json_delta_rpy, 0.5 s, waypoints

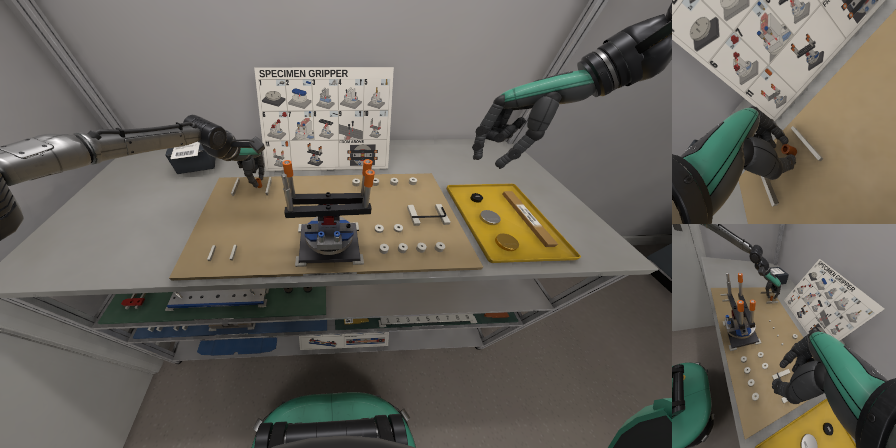R 476 -289 249, -24 24 -94, 71 71 0, 11, tips 15 29 124, 15 65 126, 7 44 74, -10 40 66, -21 40 59. L 708 199 38, 0 0 -100, -96 27 0, 10, tips 15 -29 124, 15 -64 126, 6 -44 74, -10 -40 66, -21 -39 60. Base. Head -3 40. Camera 147 -5 454, 67 -4 -75, -5 -100 1

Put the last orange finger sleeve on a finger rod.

{"right": {"position": {"x": -0.1, "y": 0.1, "z": -0.5}, "thumb": {"thumb_x": 0.2, "thumb_y": 0.6, "thumb_z": 0.0}, "index": {"index_x": -0.2, "index_y": -0.3, "index_z": -0.1}, "middle": {"middle_x": -0.1, "middle_y": 0.1, "middle_z": -0.3}, "ring": {"ring_x": -0.1, "ring_y": 0.3, "ring_z": -0.5}, "little": {"little_x": -0.4, "little_y": 0.0, "little_z": -0.7}}, "left": {"position": {"x": 0.1, "y": 0.0, "z": 0.2}, "rotation": {"roll": 0.0, "pitch": 0.4, "yaw": 0.0}, "grip": 0.00, "thumb": {"thumb_x": 0.7, "thumb_y": -6.1, "thumb_z": -1.2}, "index": {"index_x": 1.4, "index_y": 9.0, "index_z": -1.6}, "middle": {"middle_x": 0.4, "middle_y": 0.0, "middle_z": -0.5}, "ring": {"ring_x": 0.0, "ring_y": 0.1, "ring_z": 0.0}, "little": {"little_x": 0.3, "little_y": 0.0, "little_z": 0.0}}, "base": {"forward": 0.1, "left": -0.3, "turn_left": 0.0}}
